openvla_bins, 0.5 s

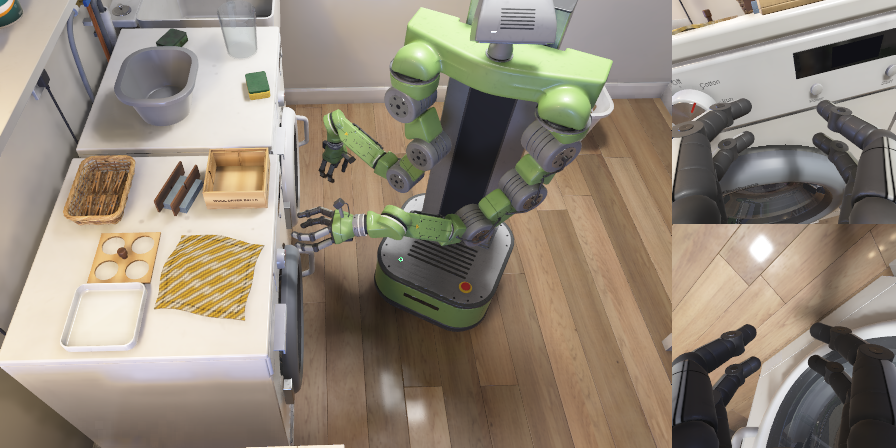R -7 -197 2034, -3 59 80, -62 62 -48, 50, tips 18 -33 146, 18 33 147, -18 33 147, -18 -33 146. L -94 15 1438, -97 7 24, 14 -64 76, 62, tips 19 39 147, 18 -39 147, -18 -39 146, -18 39 146. Base. Camera 1914, 0 -61 -79

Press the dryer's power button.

128 128 128 128 128 128 102 128 128 128 128 128 128 128 128 128 128 128 128 116 85 173 159 171 117 125 128 128 128 128 128 128 128 128 128 128 128 128 128 128 128
